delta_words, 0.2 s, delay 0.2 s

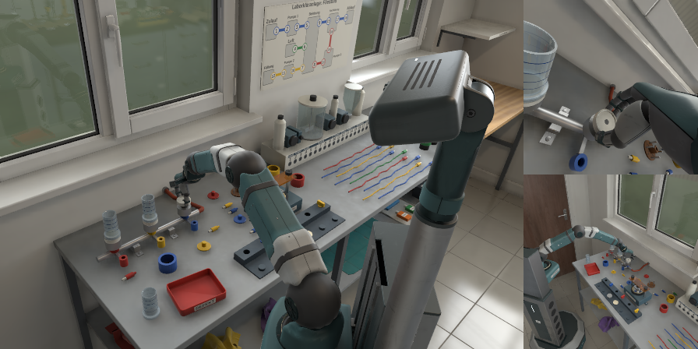R -234 907 1272, 0 100 0, -49 0 87, 42, tips 15 19 124, 22 76 126, 4 76 125. Base. Camera 1025, 3 53 85, 100 -5 0

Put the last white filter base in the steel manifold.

R down 16 away 1 tipaway 0 close 15t501519496i499487498m501493499
